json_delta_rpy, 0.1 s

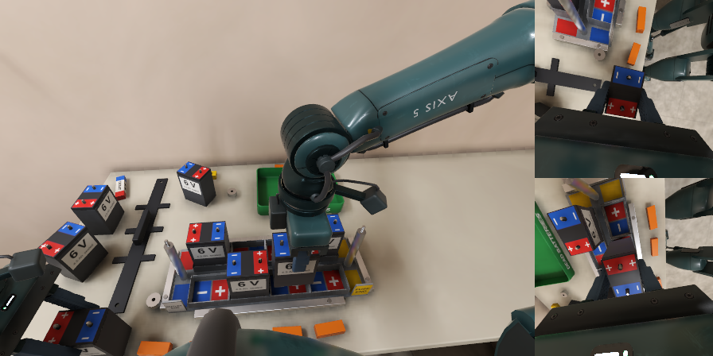R 313 -98 137, 0 1 -100, -100 10 0, 47. L 270 238 85, -5 -43 -90, -99 10 0, 47. Base. Head -10 42. Camera 112 -15 485, 73 -13 -67, -17 -98 0

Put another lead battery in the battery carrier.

{"right": {"position": {"x": 0.2, "y": 0.2, "z": -7.8}, "grip": 0.34}, "left": {"grip": 0.34}}
